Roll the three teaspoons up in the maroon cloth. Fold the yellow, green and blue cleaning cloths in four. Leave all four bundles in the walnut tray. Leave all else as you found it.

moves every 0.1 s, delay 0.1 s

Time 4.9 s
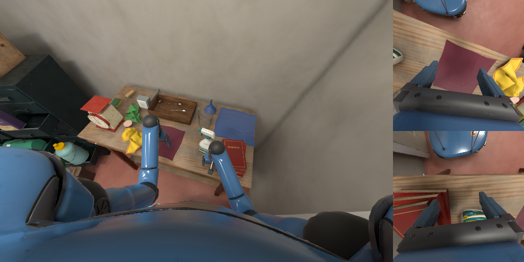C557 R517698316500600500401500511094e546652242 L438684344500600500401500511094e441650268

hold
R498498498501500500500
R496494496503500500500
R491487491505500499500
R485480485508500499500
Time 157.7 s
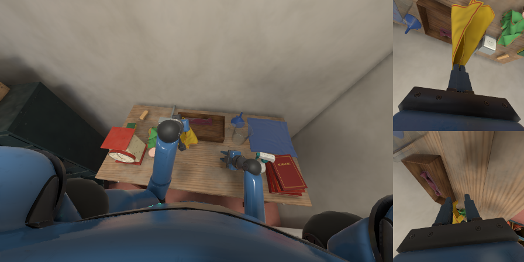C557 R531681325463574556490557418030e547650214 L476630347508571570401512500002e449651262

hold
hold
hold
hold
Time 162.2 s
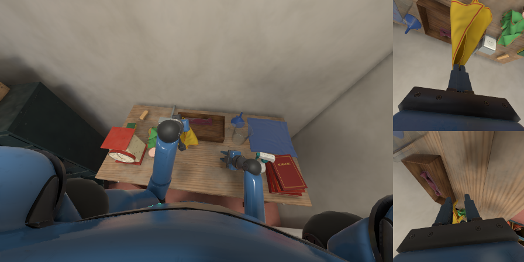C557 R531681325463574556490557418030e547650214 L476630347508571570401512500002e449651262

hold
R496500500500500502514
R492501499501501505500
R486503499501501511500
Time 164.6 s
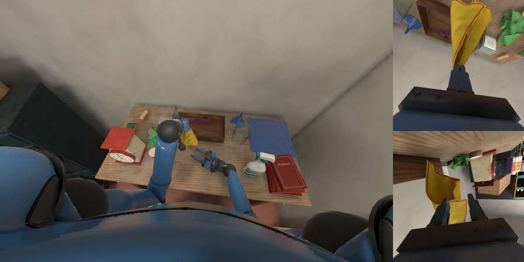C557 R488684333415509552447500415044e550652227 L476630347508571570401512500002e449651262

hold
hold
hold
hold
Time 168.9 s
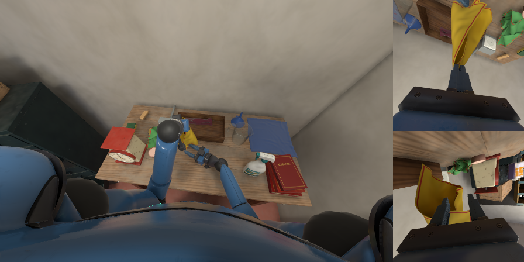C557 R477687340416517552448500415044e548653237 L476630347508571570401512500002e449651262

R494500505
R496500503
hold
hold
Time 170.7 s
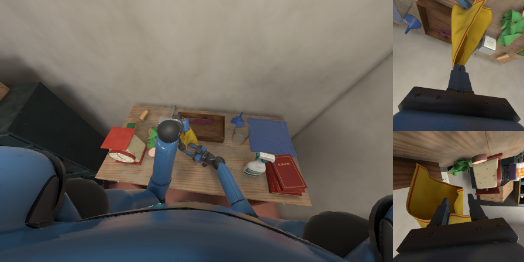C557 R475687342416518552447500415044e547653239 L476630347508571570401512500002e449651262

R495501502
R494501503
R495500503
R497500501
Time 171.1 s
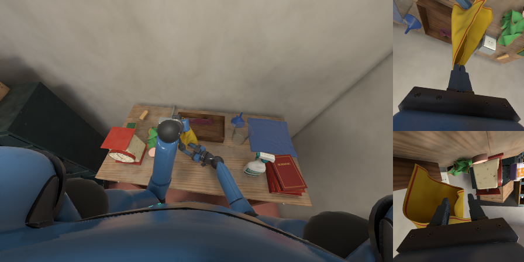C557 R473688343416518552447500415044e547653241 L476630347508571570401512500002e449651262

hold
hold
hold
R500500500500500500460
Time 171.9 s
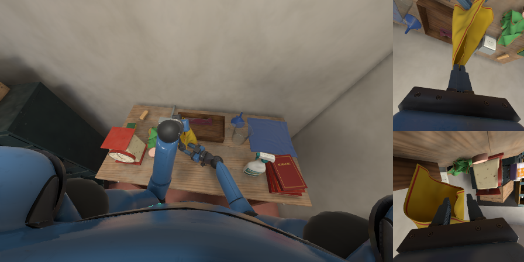C557 R473688343416518552447500415032e547653241 L476630347508571570401512500002e449651262

hold
hold
hold
hold
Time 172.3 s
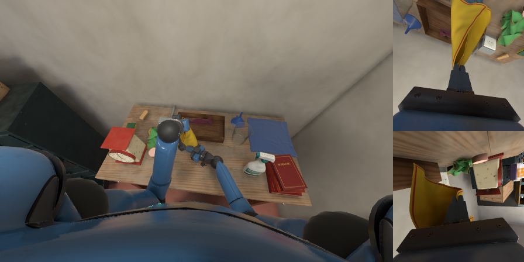C557 R473688343416518552447500415002e547653241 L476630347508571570401512500002e449651262

hold
hold
hold
hold
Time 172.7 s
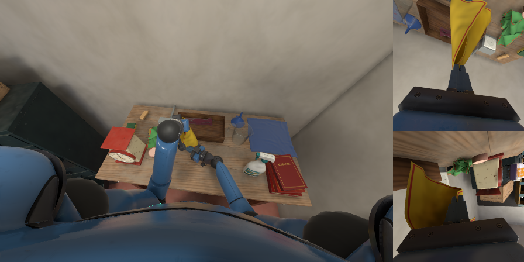C557 R473688343416518552447500415002e547653241 L476630347508571570401512500002e449651262

hold
hold
hold
hold
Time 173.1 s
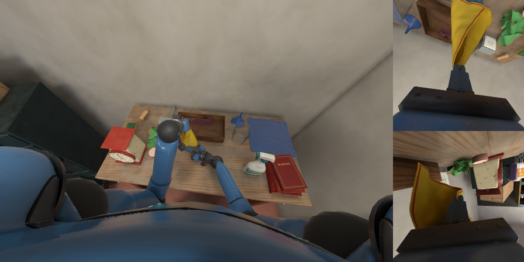C557 R473688343416518552447500415002e547653241 L476630347508571570401512500002e449651262

hold
hold
hold
hold
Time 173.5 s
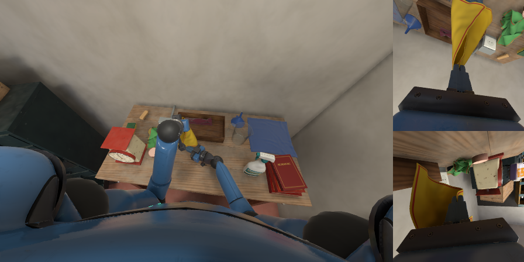C557 R473688343416518552447500415002e547653241 L476630347508571570401512500002e449651262

hold
hold
hold
hold
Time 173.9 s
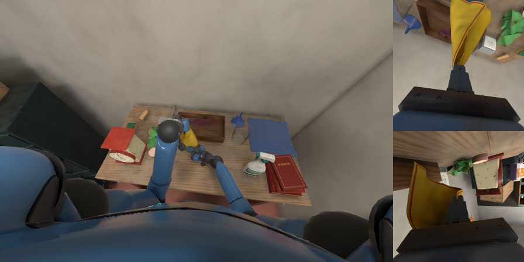C557 R473688343416518552447500415002e547653241 L476630347508571570401512500002e449651262

hold
hold
hold
hold
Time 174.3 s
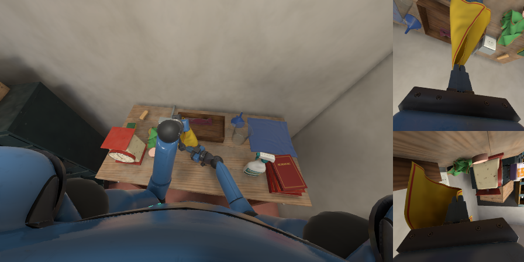C557 R473688343416518552447500415002e547653241 L476630347508571570401512500002e449651262

hold
R504499500500500498500 L500500500499499498500
R510498500500500495500 L500500501498498496500
R520496499500500491500 L501500501497496492500
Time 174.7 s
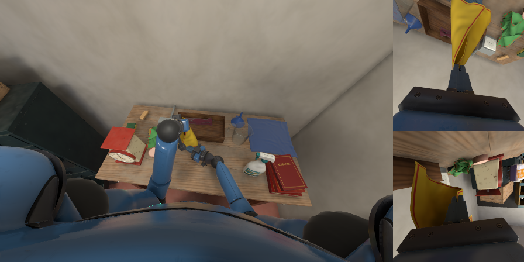C557 R475688343417521552448502415002e547653240 L476630347510572569401515498002e449651263

R528495500499500488500 L501500501496494489500
R531495500499500487500 L501500502495494488500
R532494500500500487500 L501501502494494488500
R531493500500500486500 L501501502494494488500
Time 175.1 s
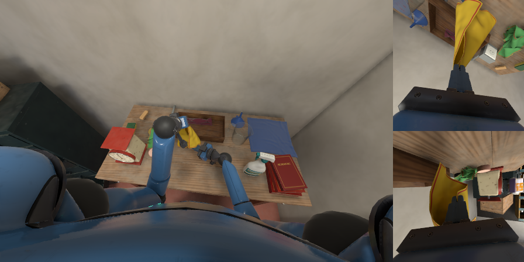C557 R488685343422537551449511415002e548653235 L476631348516575565406532487002e449651266

R529491500499500486500 L501500502494495487500
R528489500499500487500 L501500501494495487500
R528488500500500487500 L501501501494495488500
R528487500500500486500 L501501502494495488500
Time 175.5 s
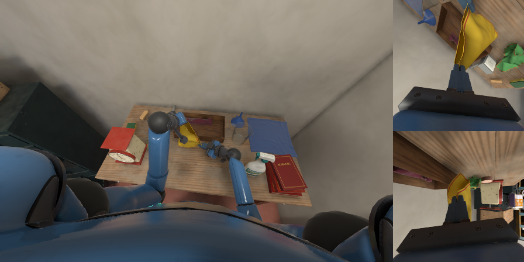C557 R501681343432552551452521415002e549653233 L477631349526576559415548476002e448650268

R527487500500500486500 L501500502493495487500
R524486501500500487500 L501501502493495488500
R523485501500500487500 L501503502493495489500
R522484501499500487500 L501503502492496489500
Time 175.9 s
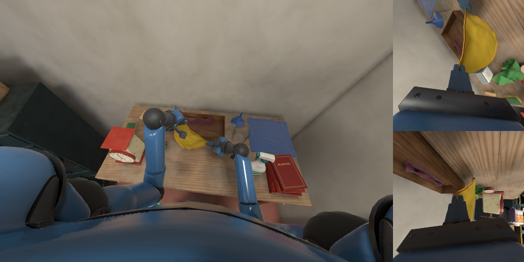C557 R512675343442564551456529415002e549653234 L477631350535576554426558466002e447650270

R520483501499500488500 L500503501491496488500
R519484501500500488500 L500504501491496489500
R519484502500500488500 L501505502491496489500
R517484502500499488500 L501505502491495489500
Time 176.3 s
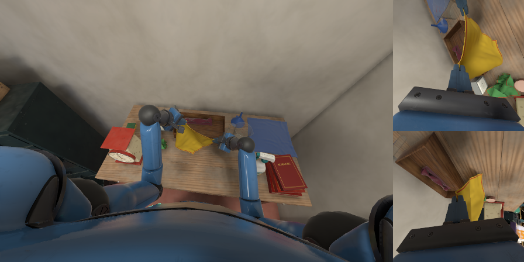C557 R522667344457575551463537415002e548653239 L478634351547576545441565451002e444649272

R514485501500499488500 L501506501491495490500
R513486501499500488500 L501508501490495490500
R512486501499500488500 L501509501490495490500
R511485502500500489500 L501509502490496490500
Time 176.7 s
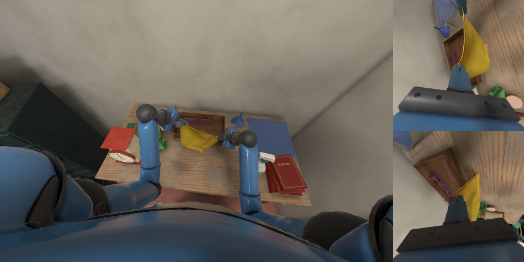C557 R528662344470581550470542414002e548652243 L478637351554575539454565439002e443649272

R511486502500500489500 L500510502490496490500
R510487502500500488500 L501511501491495490500
R508489502500500488500 L501513501491495490500
R506489502500500488500 L501515501491495490500
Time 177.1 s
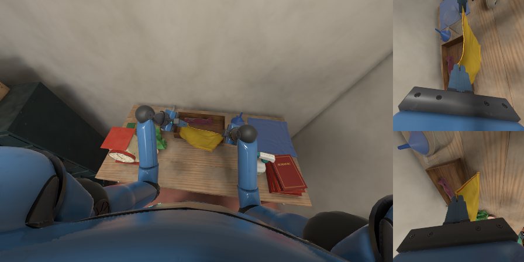C557 R532656345485585550478547414002e547652249 L479642352563571532469561427002e442650271

R504490502499500488500 L501517501491494490500
R504490502499500488500 L501517501491494490500
R504491502500500489500 L500516501491495490500
R503493502500500492500 L500512501494496493500
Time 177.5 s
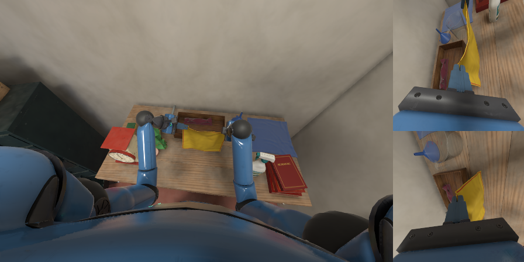C557 R535651346502587550487549414002e545650256 L479650353572563527486552416002e440651266

R502496502500500495500 L500507501497497496500
R501497501500500497500 L500503500498499498500
hold
R501500499
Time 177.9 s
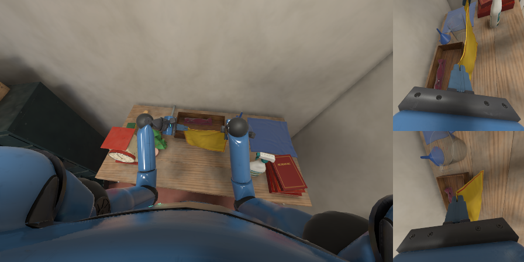C557 R535650346507587549490550414002e544650257 L479652353574561527490550414002e440651266

hold
R500500500
hold
hold
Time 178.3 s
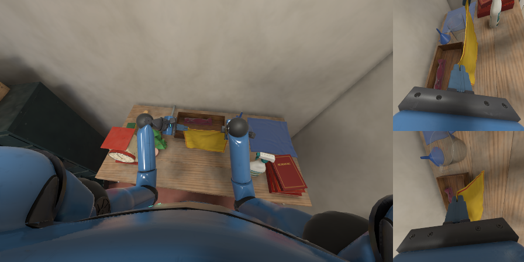C557 R535650346507587549490550414002e544650257 L479652353574561527490550414002e440651266

hold
hold
hold
hold
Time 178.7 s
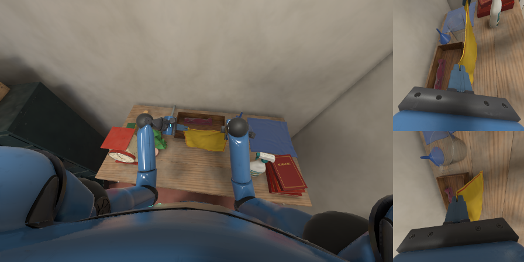C557 R535650346507587549490550414002e544650257 L479652353574561527490550414002e440651266

hold
hold
hold
hold
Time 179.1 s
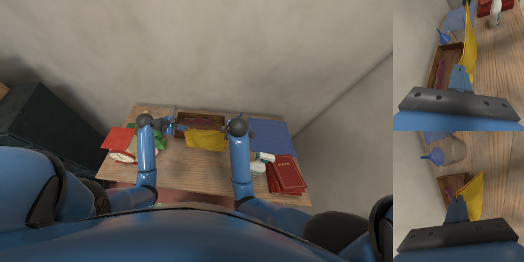C557 R535650346507587549490550414002e544650257 L479652353574561527490550414002e440651266

hold
hold
hold
hold
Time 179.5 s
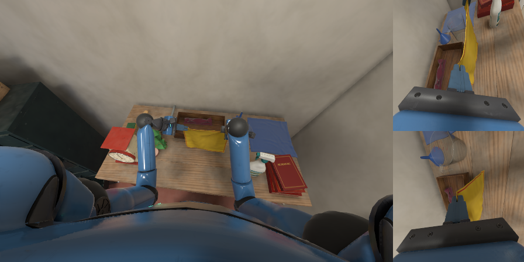C557 R535650346507587549490550414002e544650257 L479652353574561527490550414002e440651266

hold
hold
hold
hold
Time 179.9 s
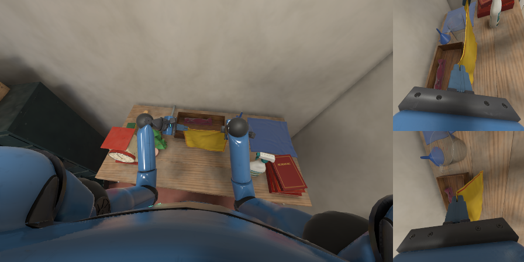C557 R535650346507587549490550414002e544650257 L479652353574561527490550414002e440651266

R500503499 L500502500
R500506498 L500504499
R499512497499499501500 L500508497499500500500
R499517495498499501500 L499511495498499500500
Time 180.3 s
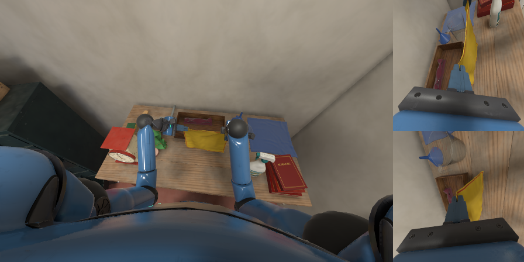C557 R535652346506587549490550414002e544650256 L479653353574561527490550414002e440651265

R499518492 L499513492498499500500
R499516489498500500500 L499514489498500500500
R498515486497500500500 L498515486497500500500
R498515486497499501500 L498515486497500501500
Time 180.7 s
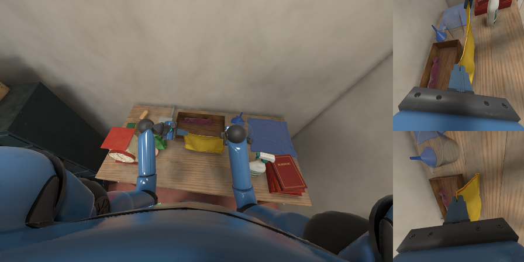C557 R535661341505589546490546412002e546652249 L478661348574562524490546412002e440652259

R498515485498499501500 L498514485498500501500
R499514485498500500500 L499514485498500500500
R499514485497500500500 L499515485497500500500
R498515485497500500500 L498515485497500500500
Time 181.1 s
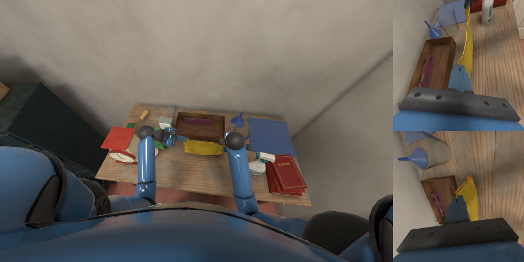C557 R534666335505590543490543410002e547652243 L478666342574564523490543410002e441652254

R498515485497500500500 L498514485497500500500
R498514485 L498514484497500501500
R498514484498500501500 L498514485497500501500
R498514484497500501500 L498514485497500500500
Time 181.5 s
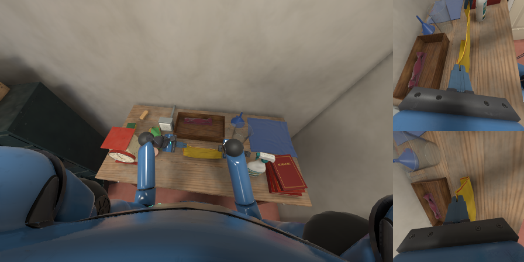C557 R533674328504592539490539409002e549653234 L477674335573565519490539408002e442653245

R499514485497500500500 L498514485497500500500
R498515485497500500500 L498514485497500501500
R498515485497500500500 L498515484497500501500
R498514485497500501500 L498515484497500500500
